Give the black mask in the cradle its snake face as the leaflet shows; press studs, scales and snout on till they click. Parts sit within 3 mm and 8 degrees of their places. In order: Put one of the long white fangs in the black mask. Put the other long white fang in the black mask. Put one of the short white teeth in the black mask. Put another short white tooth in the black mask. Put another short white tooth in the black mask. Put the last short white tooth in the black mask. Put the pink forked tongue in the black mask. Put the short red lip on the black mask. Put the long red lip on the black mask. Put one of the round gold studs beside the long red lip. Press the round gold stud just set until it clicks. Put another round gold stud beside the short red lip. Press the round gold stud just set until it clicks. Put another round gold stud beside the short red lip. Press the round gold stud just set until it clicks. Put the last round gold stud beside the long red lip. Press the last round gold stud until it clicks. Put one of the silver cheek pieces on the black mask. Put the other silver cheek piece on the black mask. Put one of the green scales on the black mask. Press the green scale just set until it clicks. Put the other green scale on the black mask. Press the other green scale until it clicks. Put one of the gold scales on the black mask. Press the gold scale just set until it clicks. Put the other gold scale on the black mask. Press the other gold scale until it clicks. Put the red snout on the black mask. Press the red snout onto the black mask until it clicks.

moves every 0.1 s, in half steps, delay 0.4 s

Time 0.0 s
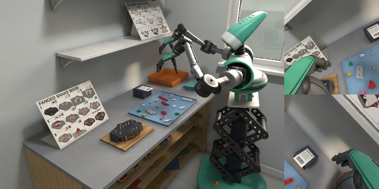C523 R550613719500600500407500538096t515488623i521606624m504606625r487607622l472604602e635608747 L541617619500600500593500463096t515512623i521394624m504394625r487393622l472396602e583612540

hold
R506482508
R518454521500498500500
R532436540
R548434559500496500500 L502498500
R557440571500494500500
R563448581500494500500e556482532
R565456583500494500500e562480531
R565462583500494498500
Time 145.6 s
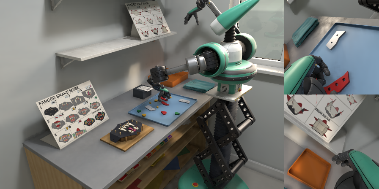C523 R604562766500600500421500562096t515488623i521606624m504606625r487607622l472604602e677575732 L541698676500600499416500446021t516478606i517427607m506457574r490460566l478461559e525613591

L500512500
L498524500
L498528500
L498526501
L500522502
L500516500
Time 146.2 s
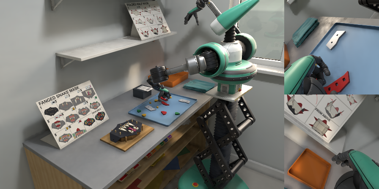C523 R604562766500600500421500562096t515488623i521606624m504606625r487607622l472604602e677575732 L541699676500600500416500446021t516478606i517427607m506457574r490460566l478461559e526614591

L500508500
hold
Li500500501
hold
L500502498t501498500i500502501
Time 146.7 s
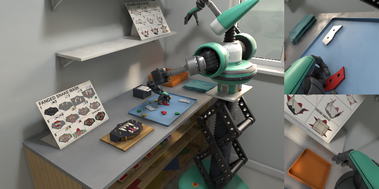C523 R604562766500600500421500562096t515488623i521606624m504606625r487607622l472604602e677575732 L541706676500600500416500446021t516478606i517427607m506457574r490460566l478461559e527618593

Lt501495500i500504501
L501500496i501504500
Li500505500
Lt500498500i500505500
Li500502500
Lt500497499i501504499m500500499r500500499
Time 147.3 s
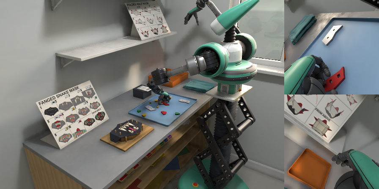C523 R604562766500600500421500562096t515488623i521606624m504606625r487607622l472604602e677575732 L541706676500600500416500446017t517475606i517430607m506457574r490460566l478461559e527618593

L500494500t501491496i502509495m500500497r500500497l501500497
L500484500t501486494i502514493
L500468500i502513493m500500497r500500497e491478494
L500462500t501484494i503516493m500500497r500500497l501499498
L500474500m500500497r500500497l501499498
Lm500500497r500500497l500500498
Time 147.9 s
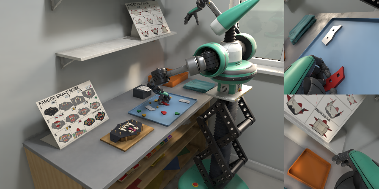C523 R604562766500600500421500562096t515488623i521606624m504606625r487607622l472604602e677575732 L541705675500600500416500446012t517473606i518434607m506457573r490460565l479461559e527617593

L500498500t500486494i503514493m500500497r500500497l500500498
Lt500491496i502510496m500500497l500500498
L499496496500498500500t499494497i501507497m500500497r500499497l500499498
L491486475500490500500m500500497l500499498
L479472452500480500500m500499498
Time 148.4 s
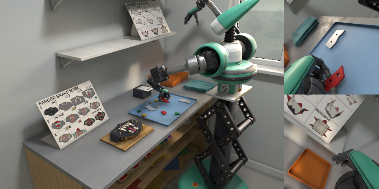C523 R604562766500600500421500562096t515488623i521606624m504606625r487607622l472604602e677575732 L541699675500600500416500446012t518472607i517435608m507457568r490460561l479460555e526614591

L469458431500470500500r499499499l500499499
L464450419500464500500t500493497i502509496m500499499
L463448415500462498500t500491496i502510495r499499499e504452388
L461450415500462498500t500489496i502512495r500498499
L461454415500460500500t500488495i502513494
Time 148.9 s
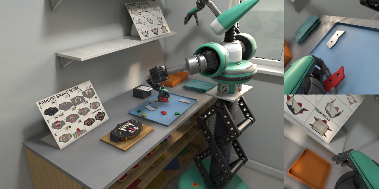C523 R604562766500600500421500562096t515488623i521606624m504606625r487607622l472604602e677575732 L539696671500600500420500440012t518472606i517434608m507456563r491459557l479459552e524611584

L461460415500460500500t501486494i503515493
L461470415500462498500t501484493i503516492
L461480415499462498500
L461488415498462500500
L461492415500462500500
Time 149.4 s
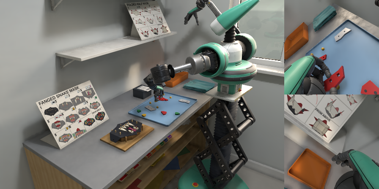C523 R604562766500600500421500562096t515488623i521606624m504606625r487607622l472604602e676575732 L528683648499600500446500416012t518472607i517435608m507455563r490457556l478458551e527600555

L461496415500462500500
L461500415500462500500
L461502415500462500500
L459502414500460500500t500489495i503512494e551486459
L459500414500460500500t499494497i501508496l500500499e550488464
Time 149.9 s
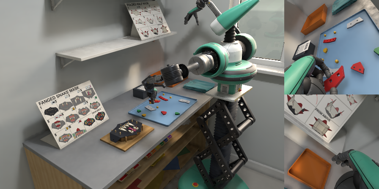C523 R604562766500600500421500562096t515488623i521606624m504606625r487607622l472604602e677575732 L518677625499600501479501402012t518472607i517435608m507455563r490457556l478458551e540594532

L461500415500462500500e549490468
L461500415500462500500
L461500415500462500500
L459500414500460500500
L459502414500462500500
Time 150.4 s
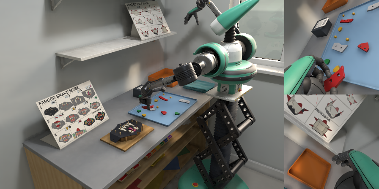C523 R604562766500600500421500562096t515488623i521606624m504606625r487607622l472604602e677575732 L507677602499600501516501401012t518472607i518435608m507455563r490457556l478458551e554589520

L461502415500462500500
L461504415500462500500
L462512417500462500500
L464522426500466500500
L477538451498478500500t500493497i502509496l500500501
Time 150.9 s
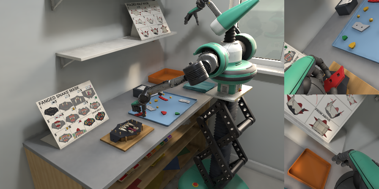C523 R604562766500600500421500562096t515488623i521606624m504606625r487607622l472604602e676575732 L496677579499600501549501413012t518472606i517434608m507455563r490457556l478458550e564586514

L490546481t500491496i502510495
L499532498t500489496i502512494
Lt500491496i502511494
Lt500492497i502509496l501500500
Lt500494497i502508496
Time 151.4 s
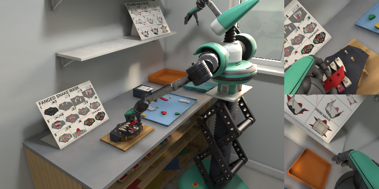C523 R604562766500600500421500562096t515488623i521606624m504606625r487607622l472604602e676575732 L487682559499600501573501432012t518472606i517434608m507455563r490457556l478458550e566586513

L500500500500498500500
L500502500500498498500
L500504500499498496500
L500508500
L500512500
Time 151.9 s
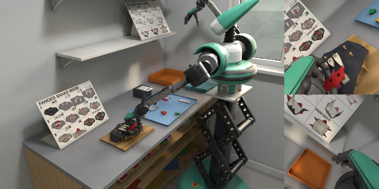C523 R604562766500600500421500562096t515488623i521606624m504606625r487607622l472604602e676575732 L487686559499600500573501432012t518472607i518434608m507455563r490457556l478458551e564588514

L500514500
L500514500
L500512500
L500508500
L500504500
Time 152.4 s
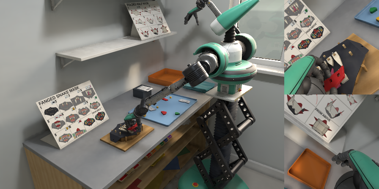C523 R604562766500600500421500562096t515488623i521606624m504606625r487607622l472604602e676575732 L487688559501600500574499433012t518472606i518434608m507455563r490457556l478458551e563588515

hold
hold
hold
Lt499497499i500504498
L500498500t499500500i500501500
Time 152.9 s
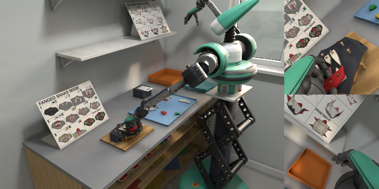C523 R604562766500600500421500562096t515488623i521606624m504606625r487607622l472604602e676575732 L487691559501600500574499433012t518472606i518434608m507455563r490457556l478458551e562589515

Lt500501500i500499500
Lt500502500i500498500
Lt500503500i500498500
L500496500t500503500i500498499
L500486500i500497500m500500501
L502474499t499501500m500501505r500501502l500501501
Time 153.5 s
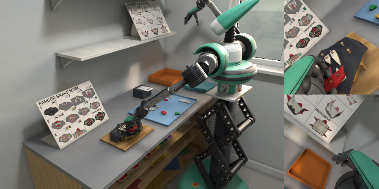C523 R604562766500600500421500562096t515488623i521606624m504606625r487607622l472604602e676575732 L487691559501600500574499433014t518473607i518433608m507455563r490457556l478458551e562589515

L502468500i499499500m500502507r500502506l501502505
L500470500m500502508r500502504l500502504
L500482500m500500506r500502506
Lm500499504r500501505l501502503
Lr500501505l501501503
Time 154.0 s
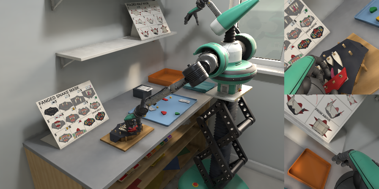C523 R604562766500600500421500562096t515488623i521606624m504606625r487607622l472604602e676575732 L487687559501600500574499433019t517477607i518429608m507456566r490457557l478459551e563587515

Lm500500502r500500502
L502496500r500500501l500500501
L512478509l500500501
L526460519500498500500
L553464537500496500500l500499501
